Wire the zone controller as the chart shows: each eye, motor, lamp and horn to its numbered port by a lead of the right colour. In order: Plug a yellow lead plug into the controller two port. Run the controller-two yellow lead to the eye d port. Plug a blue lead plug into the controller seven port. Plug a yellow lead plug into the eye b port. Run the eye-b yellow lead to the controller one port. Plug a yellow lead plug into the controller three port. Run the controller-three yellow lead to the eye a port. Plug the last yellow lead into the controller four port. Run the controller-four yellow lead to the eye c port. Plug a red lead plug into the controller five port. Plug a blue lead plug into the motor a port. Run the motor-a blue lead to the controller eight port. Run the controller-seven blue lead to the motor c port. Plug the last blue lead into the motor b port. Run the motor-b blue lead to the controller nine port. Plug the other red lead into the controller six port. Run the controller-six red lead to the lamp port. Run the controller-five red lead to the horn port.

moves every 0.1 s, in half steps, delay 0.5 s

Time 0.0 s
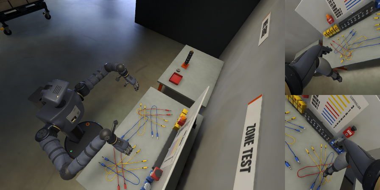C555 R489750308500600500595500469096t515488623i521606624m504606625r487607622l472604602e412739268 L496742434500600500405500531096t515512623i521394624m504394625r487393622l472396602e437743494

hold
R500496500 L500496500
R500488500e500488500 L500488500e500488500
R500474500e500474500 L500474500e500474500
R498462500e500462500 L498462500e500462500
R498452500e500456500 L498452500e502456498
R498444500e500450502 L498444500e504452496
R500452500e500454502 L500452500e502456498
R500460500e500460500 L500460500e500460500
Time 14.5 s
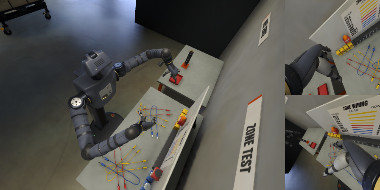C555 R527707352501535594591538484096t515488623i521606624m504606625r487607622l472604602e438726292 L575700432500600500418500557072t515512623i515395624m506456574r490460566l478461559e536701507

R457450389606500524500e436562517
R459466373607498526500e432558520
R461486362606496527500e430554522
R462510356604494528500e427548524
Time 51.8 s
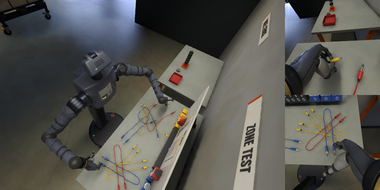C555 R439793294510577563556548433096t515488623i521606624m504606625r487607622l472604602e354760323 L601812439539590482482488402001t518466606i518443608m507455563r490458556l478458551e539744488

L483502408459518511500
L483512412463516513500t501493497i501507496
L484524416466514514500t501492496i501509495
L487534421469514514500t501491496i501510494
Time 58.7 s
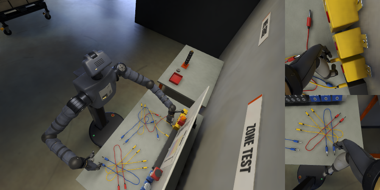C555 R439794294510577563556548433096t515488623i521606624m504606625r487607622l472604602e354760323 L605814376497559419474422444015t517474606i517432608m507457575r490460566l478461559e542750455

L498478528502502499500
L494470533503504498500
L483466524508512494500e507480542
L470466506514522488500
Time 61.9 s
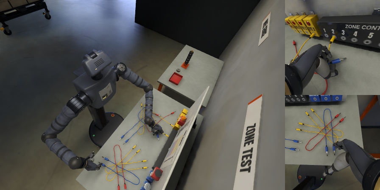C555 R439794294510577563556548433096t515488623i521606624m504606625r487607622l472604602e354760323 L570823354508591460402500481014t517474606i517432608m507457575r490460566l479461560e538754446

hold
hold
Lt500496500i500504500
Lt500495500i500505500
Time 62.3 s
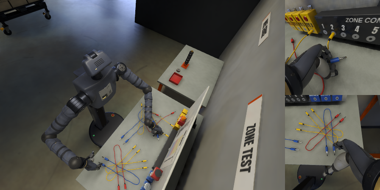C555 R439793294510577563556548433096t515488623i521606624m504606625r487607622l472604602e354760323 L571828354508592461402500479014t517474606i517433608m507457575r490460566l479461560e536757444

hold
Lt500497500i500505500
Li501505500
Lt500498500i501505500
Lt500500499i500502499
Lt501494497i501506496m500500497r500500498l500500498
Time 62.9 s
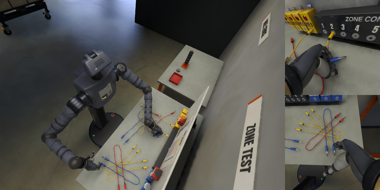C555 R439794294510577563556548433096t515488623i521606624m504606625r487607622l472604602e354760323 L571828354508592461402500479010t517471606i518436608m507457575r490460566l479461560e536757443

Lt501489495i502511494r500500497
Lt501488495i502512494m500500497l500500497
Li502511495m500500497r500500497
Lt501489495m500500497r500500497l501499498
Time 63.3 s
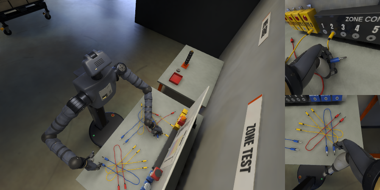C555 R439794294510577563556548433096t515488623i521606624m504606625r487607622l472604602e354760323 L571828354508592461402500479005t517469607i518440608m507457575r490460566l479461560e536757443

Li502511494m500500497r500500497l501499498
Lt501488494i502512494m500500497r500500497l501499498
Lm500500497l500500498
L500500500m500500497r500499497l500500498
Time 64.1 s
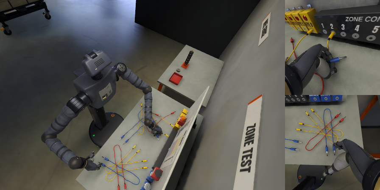C555 R439794294510577563556548433096t515488623i521606624m504606625r487607622l472604602e354760323 L571828354508592461402500479003t517467606i518442608m507456567r490460560l479459554e536757443

L473442468497494502500e505484482
L460436452495492503500e498486465
L447434437493492505500r500499499l500499499e492488450
L442432430493490505500e488488440
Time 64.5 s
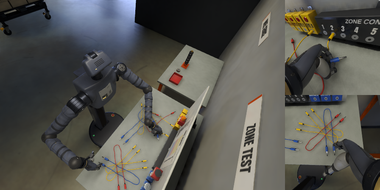C555 R439794294510577563556548433096t515488623i521606624m504606625r487607622l472604602e354760323 L571826354508592461402500479003t517467606i518442608m507456564r491459557l479459552e537756444

L446424435492488503500e488484440
L454416444491488504500e491480448
L466404458488490504500e498472462
L475396471488490504500e503468473
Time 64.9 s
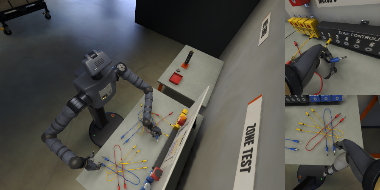C555 R439793294510577563556548433096t515488623i521606624m504606625r487607622l472604602e354760323 L564814346508590458403497475003t517467606i518442608m507455563r490458557l478458551e538753440

L481388479487490502500e508464480
L483386482487492502500e508462480
L486382483485492503500e508460480
L489382484485490503500e505456475
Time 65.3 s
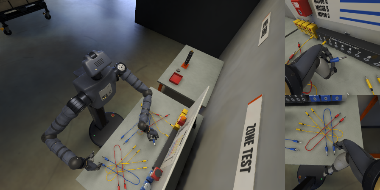C555 R439794294510577563556548433096t515488623i521606624m504606625r487607622l472604602e354760323 L553797333509588453406492467003t517467606i518442608m507455563r490458556l478458551e535750428

L487384485486490500500e502452472
L487386485486492500500
L487396485487492502500
L488412486488494501500
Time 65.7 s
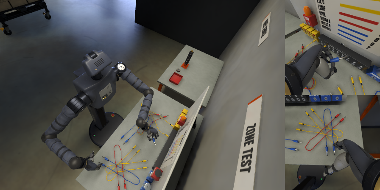C555 R439793294510577563556548433096t515488623i521606624m504606625r487607622l472604602e354760323 L549773328511583445408487462003t517467606i518442608m507455563r490458556l478458551e537742423

L493436490493496500500
L497460495496496501500
L499480498497498499500
hold
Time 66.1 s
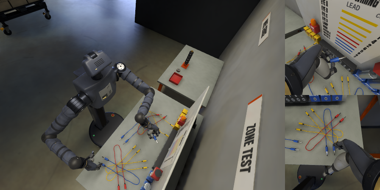C555 R439794294510577563556548433096t515488623i521606624m504606625r487607622l472604602e354760323 L546748324514576437411482458003t517467606i518442608m507455563r490458556l478458551e537733418

hold
hold
B500500496
B500500483
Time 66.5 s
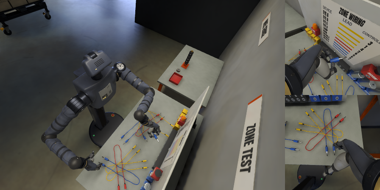C555 R439794294510577563556548433096t515488623i521606624m504606625r487607622l472604602e354760323 L545735322516573434413479456003t517467606i518442608m507455563r490458556l478458551e536727413

L499500498 B500500464
R494500499 B500500449
B500500442
R496500498500502500500 L495498497 B500500444
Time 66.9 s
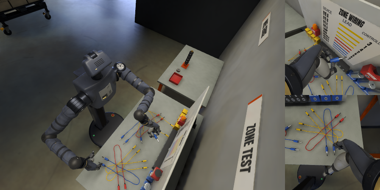C555 R439794294510577563556548433096t515488623i521606624m504606625r487607622l472604602e354760323 L545735322516573434413479456003t517467606i518442608m507455563r490458556l478458551e536727413

B500500454
R503498503 L504500504 B500500471
hold
R506500503500498500500 L507500504
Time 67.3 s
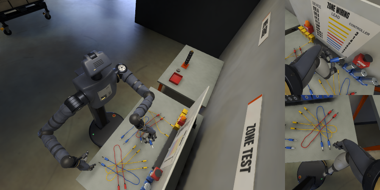C555 R424793293517577562548548427096t515488623i521606624m504606625r487607622l472604602e345760330 L533735309508573432408479466003t517467606i518442608m507455563r490458556l478458551e535727403

hold
hold
L497500500
hold
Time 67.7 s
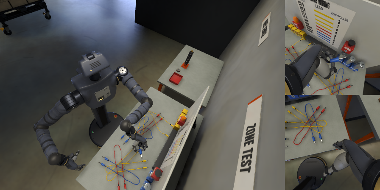C555 R408794294525577559539548421096t515488623i521606624m504606625r487607622l472604602e333760342 L518735296501573432405480477003t517467606i518442608m507455563r490458556l478458551e531727387

R500498500
hold
hold
hold
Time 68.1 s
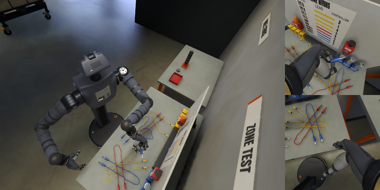C555 R409794294524577559540548422096t515488623i521606624m504606625r487607622l472604602e333760341 L519735297501573432405479477003t517467606i518442608m507455563r490458556l478458551e531727388

L502510507500496503500
L503526514500490508500
L508548527501482514500
L512566538500474521500
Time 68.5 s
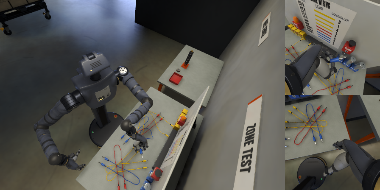C555 R409793294524577559540548422096t515488623i521606624m504606625r487607622l472604602e333760341 L519735297501573432405479477003t517467606i518442608m507455563r490458556l478458551e531727388

L516586547498468526500e504564531
L519600550497464530500e505570539
L522604547496464529500
L524604539495466526500
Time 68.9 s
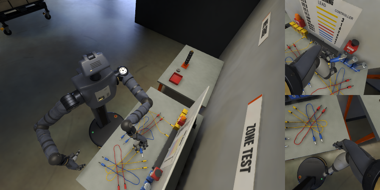C555 R409793294524577559540548422096t515488623i521606624m504606625r487607622l472604602e333760341 L520739299501573432407476472003t517467606i518442608m507455563r490458556l478458551e531729388

L528604528498468523500
L532606521498472520500e492552539
L533606517497474519500e493544537
L535606515498474517500e490542534
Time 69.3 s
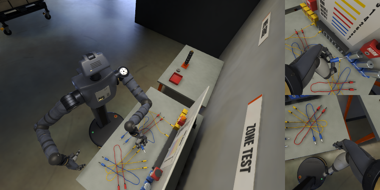C555 R409793294524577559540548422096t515488623i521606624m504606625r487607622l472604602e333760341 L524758309503573431423458452003t517467606i518442608m507455563r490458556l478458551e532742395

L536604514498476517500e486538528
L537600510496478516500
L540588504496480513500
L541576494496484510500
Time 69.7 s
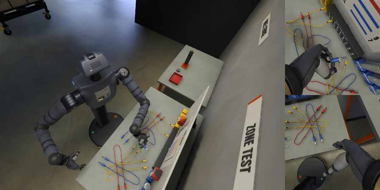C555 R409793294524577559540548422096t515488623i521606624m504606625r487607622l472604602e333760341 L530781314507572431443446438003t517467606i518442608m507455563r490458556l478458551e530756403

L542558484
L540544480499496501500
L535526480
L526516483
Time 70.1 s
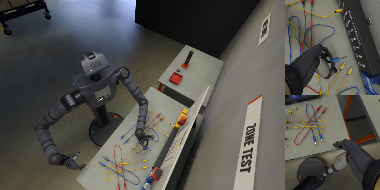C555 R409793294524577559540548422096t515488623i521606624m504606625r487607622l472604602e333760341 L538803317511571431462439431003t517467606i518442608m507455563r490458556l478458551e527764409

L517508491
L510502495
hold
hold
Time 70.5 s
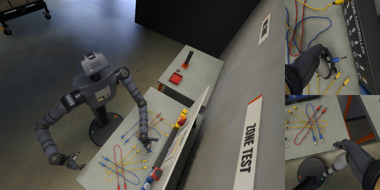C555 R409793294524577559540548422096t515488623i521606624m504606625r487607622l472604602e333760341 L547815313513571431469436429003t517467606i518442608m507455563r490458556l478458551e525765408

hold
hold
hold
hold
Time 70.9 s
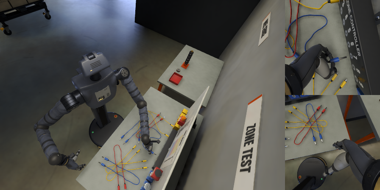C555 R409793294524577559540548422096t515488623i521606624m504606625r487607622l472604602e333760341 L550816311513571430468436430003t517467606i518442608m507455563r490458556l478458551e524764405

L507496498500504503500
L513494498502508507500
L520492496503508506500
L521494495503508506500
L517496494
L510498495
hold
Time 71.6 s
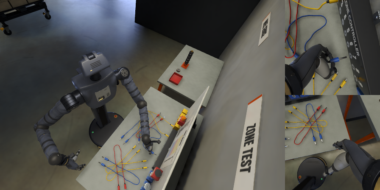C555 R409793294524577559540548422096t515488623i521606624m504606625r487607622l472604602e333760341 L551816311510571430468436430003t517467606i518442608m507455563r490458556l478458551e524763404

L501498499
hold
hold
hold
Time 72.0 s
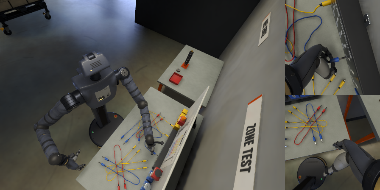C555 R409793294524577559540548422096t515488623i521606624m504606625r487607622l472604602e333760341 L554815310505572431467436430003t517467606i518442608m507455563r490458556l478458551e525760403

hold
hold
L504500498t502483491i503517490
L507500495t503482490i504518489
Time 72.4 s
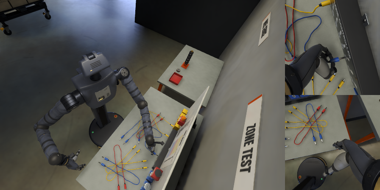C555 R409793294524577559540548422096t515488623i521606624m504606625r487607622l472604602e333760341 L555815310505572431467436430003t517467606i518442608m507455563r490458556l478458551e525760402

L512498492r500499500
L515498489t503481489
L519498488
L522496485
L521498484
L525496482
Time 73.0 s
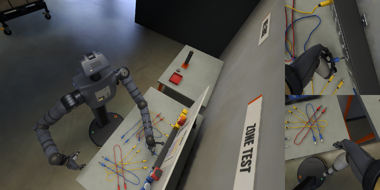C555 R409793294524577559540548422096t515488623i521606624m504606625r487607622l472604602e333760341 L556815309505572431467436430003t518467606i519442608m507455563r490458556l478458551e525759401

L526496480
L521496484500502500500
hold
L512494490
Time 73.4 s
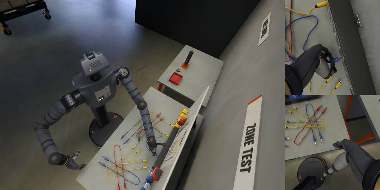C555 R409793294524577559540548422096t515488623i521606624m504606625r487607622l472604602e333760341 L558815307505573432467436430002t516466606i518442608m507455563r490457556l478458551e524757398

hold
hold
L503496497
L496498504
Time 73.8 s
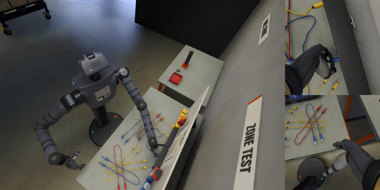C555 R409793294524577559540548422096t515488623i521606624m504606625r487607622l472604602e333760341 L560815306504573432467437430002t516466606i518442608m507455563r490457556l478458551e523754395

L496500504
hold
L497498503
hold
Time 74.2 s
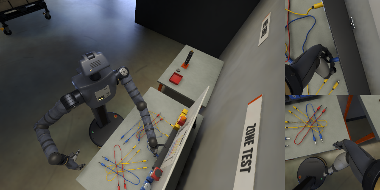C555 R409793294524577559540548422096t515488623i521606624m504606625r487607622l472604602e333760341 L560815306505573432467437430002t516466606i518442608m507455563r490457556l478458551e523754394

hold
hold
hold
L497498500e484514496
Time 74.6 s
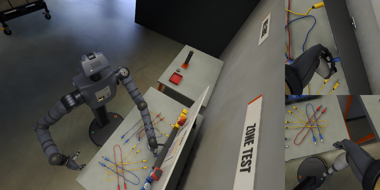C555 R409793294524577559540548422096t515488623i521606624m504606625r487607622l472604602e333760341 L560815306505573431467436430002t518466606i518442608m507455563r490457556l478458551e524756397

Lt501482489e473522494
Le471520493
Le471516493
Le470516491
Le470514491
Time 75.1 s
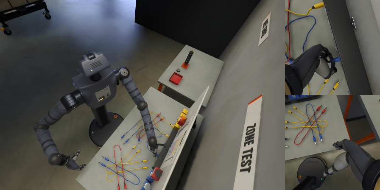C555 R409793294524577559540548422096t515488623i521606624m504606625r487607622l472604602e333760341 L560815306504573431466436430002t518466606i518442608m507455563r490457556l478458551e524756397

Lt501489495i502511495e474512493
Lt500499500i500501500
Lt500501500i500499500
L499500501t500503500i500498499
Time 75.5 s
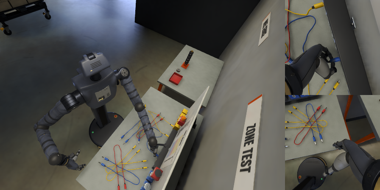C555 R410793294524577559540548422096t515488623i521606624m504606625r487607622l472604602e333760341 L560815306504573431467436430002t517466606i518442608m507455563r490457556l478458551e519759395

Lt500504500i500497499
Lt499507499i499493499m500501502r500501502l500501501
Li499493500m500501506r500502504l500501503
Lt500503500m500502507r500503505l501502506
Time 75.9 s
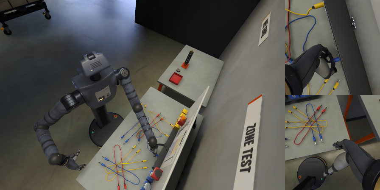C555 R409793294524577559540548422096t515488623i521606624m504606625r487607622l472604602e333760341 L560815306504573431467436430004t517467607i518441609m507455563r490457556l478458551e514761393

Lm500501507r500501506l501501504
Lt501499500m499500506
Lt500499500r500499503l501502503
Lr500500502
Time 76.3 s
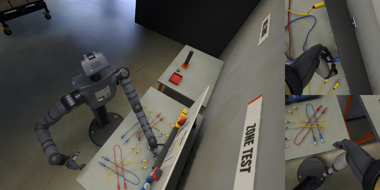C555 R409793294524577559540548422096t515488623i521606624m504606625r487607622l472604602e333760341 L560815306504573431467436430012t517473606i518435608m507456564r490457557l478458551e514761393

Lr500500502
Ll500500501
L500496503r500501501
L500488508l500499501
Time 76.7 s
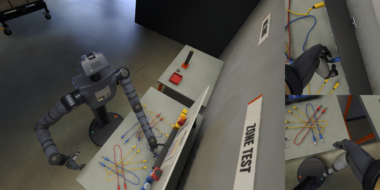C555 R409793294524577559540548422096t515488623i521606624m504606625r487607622l472604602e333760341 L560815306504573431467436430015t517474606i517432608m506457573r490459563l479460556e514762393

L500480521
L499470534500498500500
L499462548501496499500
L503458562505492494500
L506458573510488492500
